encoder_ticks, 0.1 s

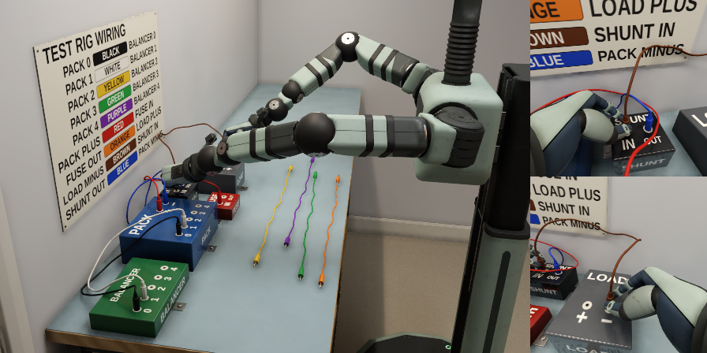R joints 115 29 36 90 3 12 2, 657 -107 98, 21 66 -72, 96 -26 4, 1, tips 14 30 104, 15 48 106, 6 38 53, -9 36 47. L joints 98 21 53 57 9 -5 -6, 741 99 89, 20 -68 -71, -97 -25 -2, 0, tips 13 -31 104, 13 -50 105, 6 -38 53, -9 -36 47. Torso joints 684. Base. Camera 264 1348 678, 17 -90 -40, -98 -19 1
3352,2377,2459,3067,2078,2186,2073,1,14,30,104,15,48,106,6,38,53,-9,36,47,3161,2290,2648,2691,2146,1993,1978,0,13,-31,104,13,-50,105,6,-38,53,-9,-36,47,684,0,0,2048

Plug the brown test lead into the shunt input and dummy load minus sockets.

3352,2375,2460,3066,2081,2186,2074,0,14,34,103,15,44,105,6,38,53,-9,36,47,3159,2289,2648,2689,2146,1991,1978,0,13,-34,103,13,-47,104,6,-38,53,-9,-36,48,684,0,0,2048
